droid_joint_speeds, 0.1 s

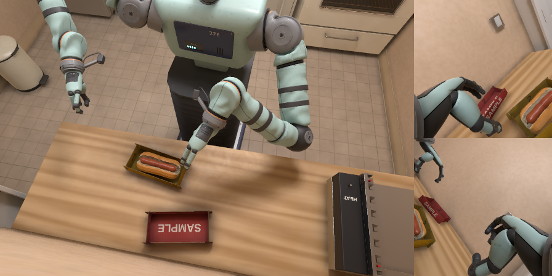R joints 28 127 -42 144 -38 -27 159, 419 -285 1052, 52 24 -82, 75 34 57, 29, tips 13 11 90, 13 68 91, 5 37 62. L joints 54 34 -31 134 70 -123 105, 461 57 1033, 24 -26 -94, -95 12 -28, 60, tips 13 -3 104, 18 -76 105, 3 -75 105. Torso joints 232. Camera 704 181 1703, -41 -12 -90, -27 96 -1

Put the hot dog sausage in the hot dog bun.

done
